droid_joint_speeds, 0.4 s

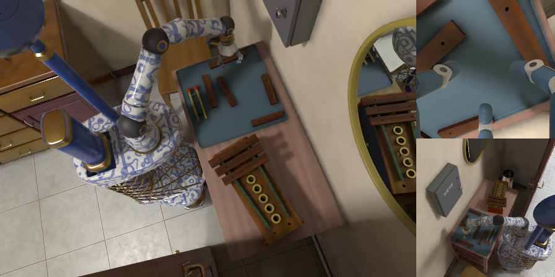R joints -45 48 -27 79 23 58 -14, 545 260 114, 0 -1 -100, 89 46 -1, 63, tips 0 -40 147, 34 19 147, -34 20 147. Torso joints 547. Base. Camera 340 -539 1400, -1 33 -94, 95 -30 -11

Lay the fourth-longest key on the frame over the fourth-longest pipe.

[0.00, 0.37, 0.14, -0.41, 0.00, -0.01, -0.01, 0.56, 0.000, 0.000, 0.000, 0.000, 0.000, 0.000, 0.000, 0.000, 0.000, 0.000, 0.000, 0.000, 0.000]
